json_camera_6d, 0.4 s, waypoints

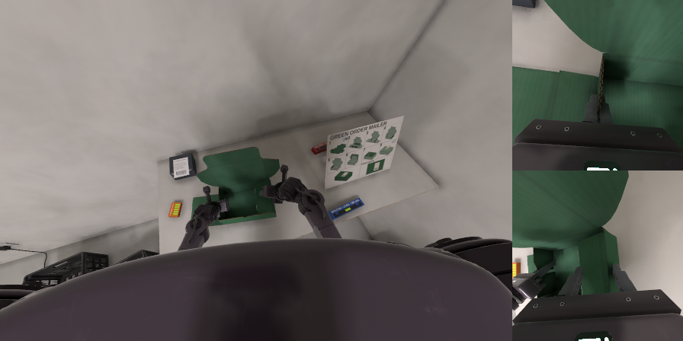R 55 104 765, -30 19 93, 95 9 29, 56. L -167 159 854, 10 -3 99, 98 -19 -10, 3. Base. Head -5 59. Camera 1635, 0 -52 -86
{"right": {"position": [0.055, 0.104, 0.765], "rotation": [0.024, -0.977, 0.210, 0.953, 0.086, 0.292], "gripper": 0.056}, "left": {"position": [-0.167, 0.159, 0.854], "rotation": [-0.189, -0.982, -0.006, 0.977, -0.188, -0.105], "gripper": 0.003}, "base": [0.000, 0.000, 0.000], "head": [-0.091, 1.027]}

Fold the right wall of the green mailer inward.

{"right": {"position": [0.061, 0.128, 0.803], "rotation": [-0.030, -0.980, 0.196, 0.988, 0.000, 0.153], "gripper": 0.055}, "left": {"position": [-0.163, 0.160, 0.856], "rotation": [-0.129, -0.992, -0.016, 0.992, -0.129, -0.002], "gripper": 0.000}, "base": [0.000, 0.000, 0.000], "head": [-0.094, 1.027]}
